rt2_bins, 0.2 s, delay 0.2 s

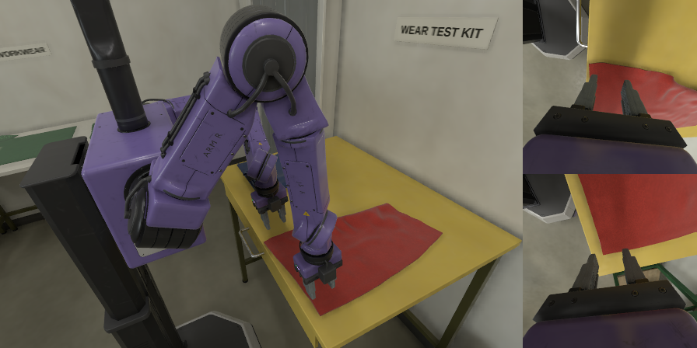R 347 -295 922, 12 0 -99, 99 1 12, 44. L 348 -42 927, 12 1 -99, 99 0 12, 44. Base. Camera 97 -627 1502, 30 79 -53, 91 -40 -8

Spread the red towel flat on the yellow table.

0 128 128 122 128 128 128 143 124 125 121 127 129 131 143 128 128 128
